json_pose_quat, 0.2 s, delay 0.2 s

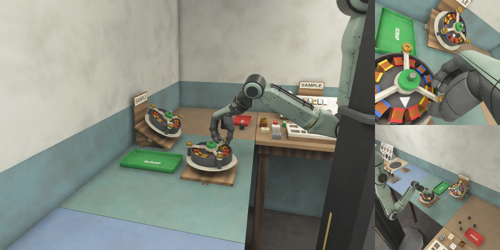R 273 351 117, 0 -1 -100, 84 55 0, 31, tips 19 30 149, 31 81 150, 8 81 150, -14 48 79. Base. Camera -690 607 512, 94 -11 -32, -12 -99 0
{"arm": {"position": [0.273, 0.351, 0.117], "rotation": [0.001, 0.475, 0.880, -0.003], "gripper": 0.031, "thumb": [0.019, 0.030, 0.149], "index": [0.031, 0.081, 0.150], "middle": [0.008, 0.081, 0.150], "ring": [-0.014, 0.048, 0.079]}, "base": [0.000, 0.000, 0.000]}

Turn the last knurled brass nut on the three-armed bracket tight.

{"arm": {"position": [0.292, 0.317, 0.118], "rotation": [-0.001, 0.476, 0.880, -0.002], "gripper": 0.030, "thumb": [0.020, 0.032, 0.149], "index": [0.030, 0.080, 0.149], "middle": [0.009, 0.079, 0.149], "ring": [-0.014, 0.048, 0.080]}}
